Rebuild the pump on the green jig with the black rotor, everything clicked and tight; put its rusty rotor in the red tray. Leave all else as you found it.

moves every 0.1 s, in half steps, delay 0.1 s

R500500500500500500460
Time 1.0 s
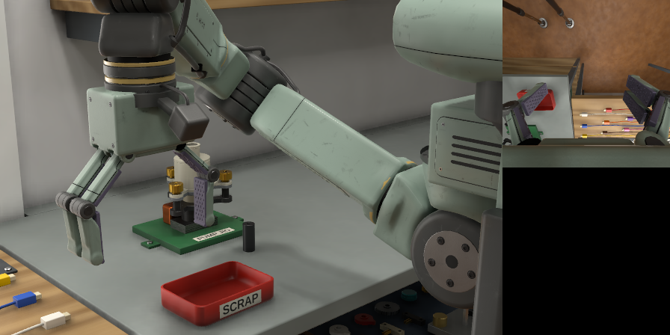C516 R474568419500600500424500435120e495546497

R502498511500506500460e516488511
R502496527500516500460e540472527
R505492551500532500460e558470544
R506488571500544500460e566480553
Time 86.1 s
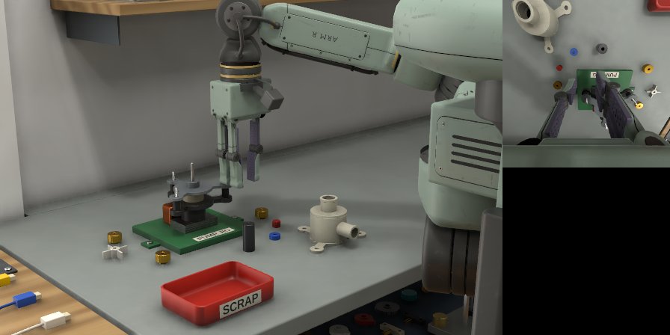C516 R492584542500600500425500434032e580550528

R438452514
R449476513
R455500511
R459518509
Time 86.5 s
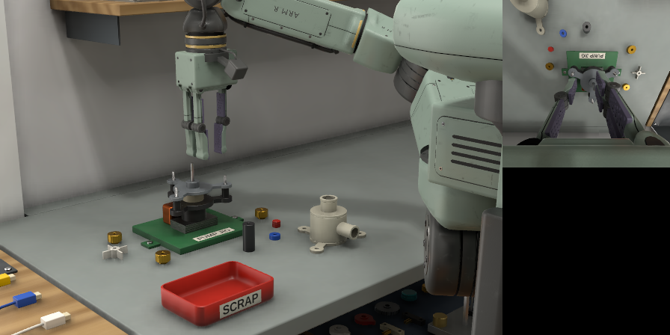C516 R480575544500600500425500434032e565544528

R469540507
R480554505
R492550502
R498536501
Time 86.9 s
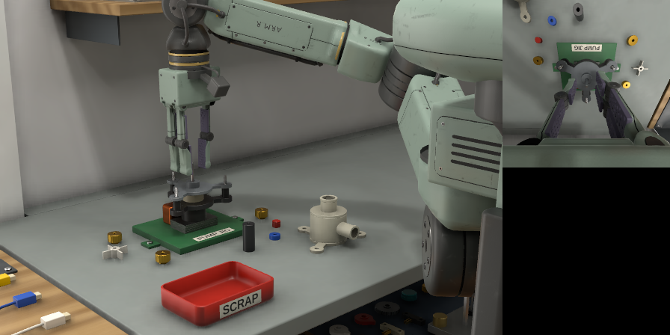C516 R474584546500600500425500434032e559547530

R500520500
R500514500e504500500
R500510500
R500506500
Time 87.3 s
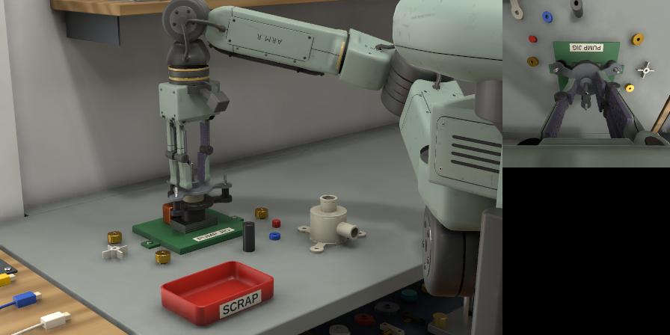C516 R474588546500600500425500434032e560549531

hold
hold
R500500500500500500479
hold
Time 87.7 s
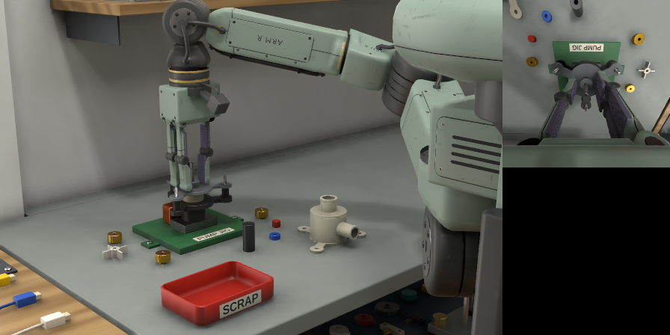C516 R474588546500600500425500434032e560549531

hold
hold
hold
hold
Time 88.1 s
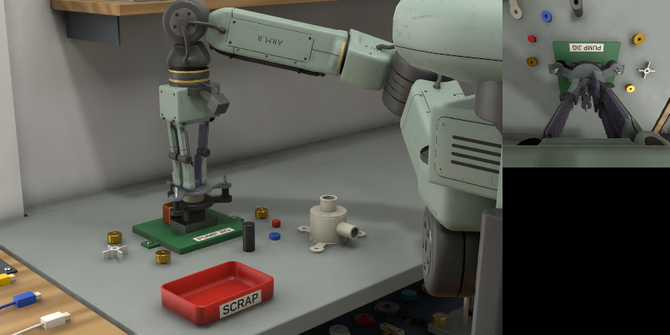C516 R474589546500600500425500434020e560549531

hold
hold
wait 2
R500480500
R500460500
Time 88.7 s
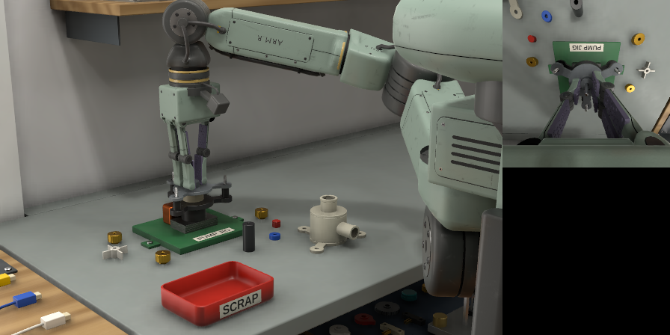C516 R474589546500600500425500434019e560549531

R500442500
R500434500
R502432499
R506436494
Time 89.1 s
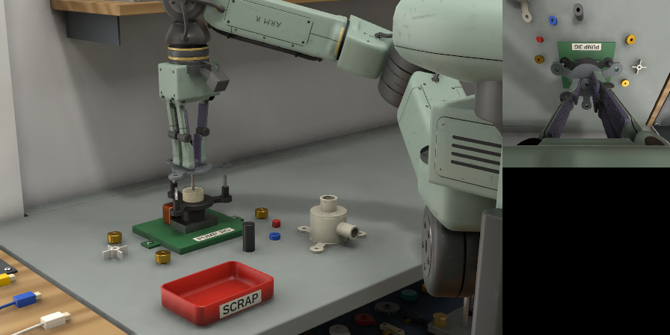C516 R474578546500600500425500434019e558545529

R526452477
R549472458
R568502442
R577524434
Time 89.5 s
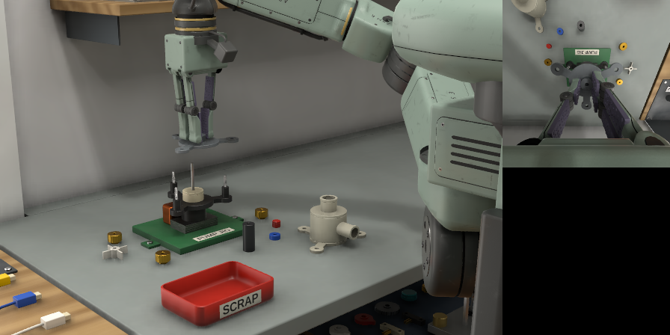C516 R480568540500600501425500434019e566540526

R580542432e593514494
R578550436e586520491
R574556438e583524489
R573560436
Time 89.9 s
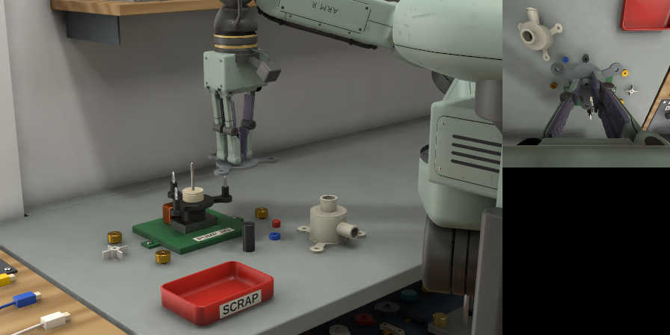C516 R494575528500600501425501434019e580542525

R570562438
R569566441
R554572455
R538578467
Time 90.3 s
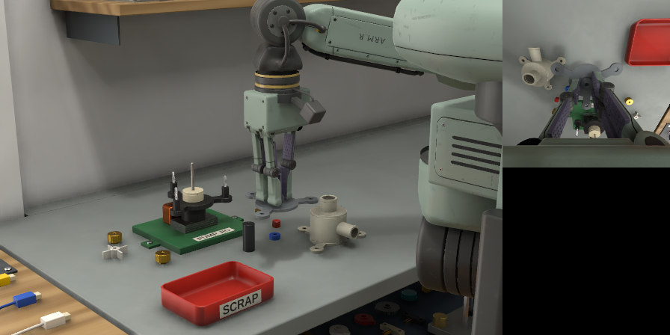C516 R509588516500600501425500434019e596549522

R521574480e527532498
R507560493
R502542499
R500530500
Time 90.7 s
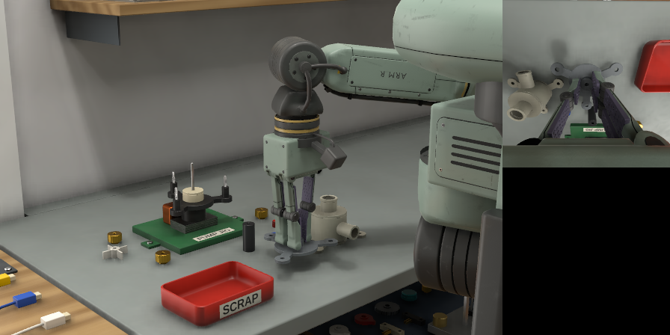C516 R514602511500600500425500434019e602556522

R500518500
R500512500
R500508500
R500504500500500500513
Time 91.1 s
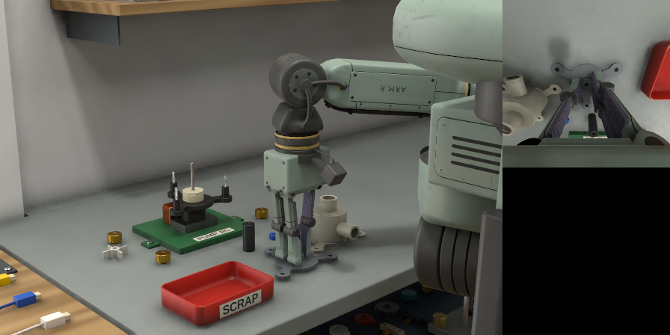C516 R514607511500600500425500434019e603558522

R500502500
hold
hold
hold
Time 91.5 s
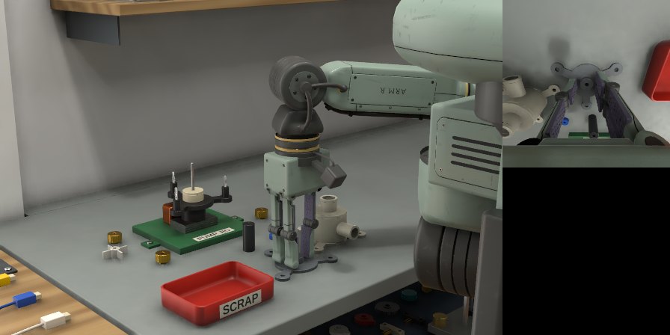C516 R514607511500600500425500434033e603559522

hold
R497480502
R491458508500500500513
R467442527
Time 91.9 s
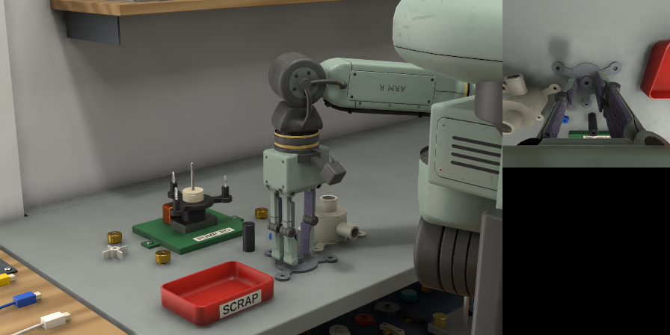C516 R513605511500600500425500434032e602558522

R445438548
R427444561
R423452566e423468519
R420456568e419472517
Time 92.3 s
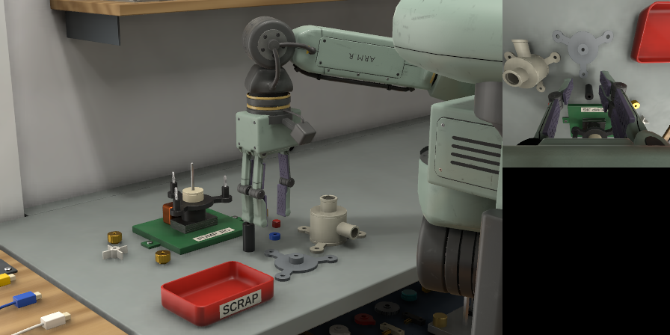C516 R502593521500600500425500434045e592552525

R420456568e417476514
R423460566e417482511
R428464563e422482506
R441474553
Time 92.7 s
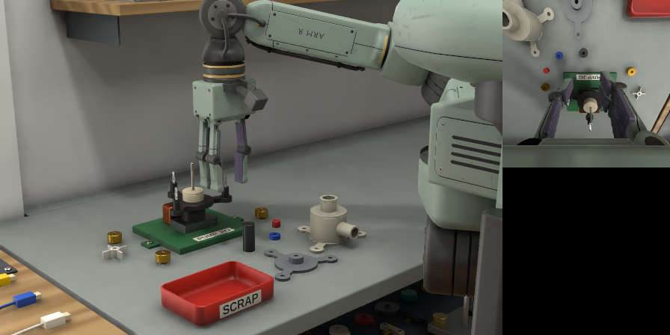C516 R486584535500600499425500434045e575547528

R452486541
R460504534
R465520531
R476538522
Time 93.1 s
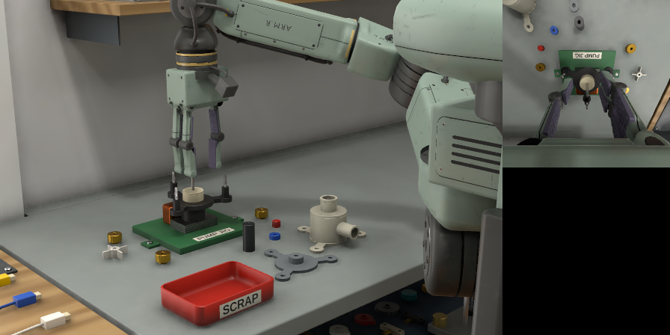C516 R476582543500600500425500434045e563546529

R487548513
R496544505
R498532501
R500520500
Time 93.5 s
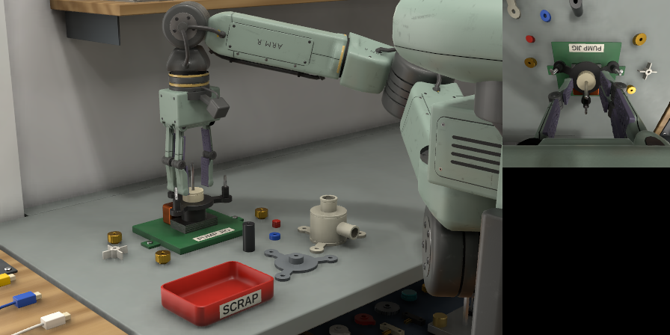C516 R474591546500600500425500434045e560550531

R500512500
R500508500
hold
hold
